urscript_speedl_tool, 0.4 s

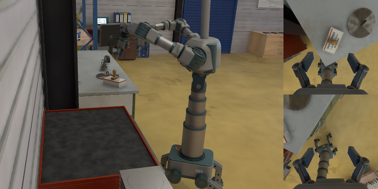R 26 517 2359, 0 100 0, 55 0 83, 96. L -148 483 2108, -26 96 7, 24 -1 97, 96. Base. Camera 1541, 1 34 94, 100 -4 0

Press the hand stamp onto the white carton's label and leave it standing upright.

speedl(in_tool([-0.001, -0.001, 0.000, 0.00, 0.00, 0.00]), a=5) # right
rq_move(0) # right
speedl(in_tool([-0.052, -0.034, -0.052, 0.01, 0.01, 0.01]), a=5) # left
rq_move(0) # left
set_base([0.000, 0.000, 0.000])
